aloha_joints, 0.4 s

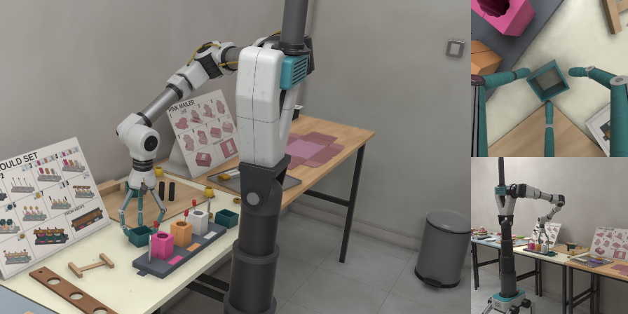R joints 77 37 -117 96 -107 57 -116, 414 -129 845, 0 0 -100, 100 6 0, 74, tips 0 -43 199, 38 22 199, -38 22 199. Torso joints 541. Base. Camera -386 1265 1705, 32 -88 -35, -92 -38 9
[1.336, 0.638, -2.049, 1.680, -1.873, 1.000, -2.022, 0.43, 0.000, -0.043, 0.199, 0.038, 0.022, 0.199, -0.038, 0.022, 0.199, 0.541, 0.000, 0.000, 0.000]

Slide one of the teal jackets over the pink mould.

[1.321, 0.627, -2.059, 1.659, -1.883, 0.981, -2.021, 0.43, 0.000, -0.044, 0.199, 0.038, 0.022, 0.199, -0.038, 0.021, 0.199, 0.541, 0.000, 0.000, 0.000]
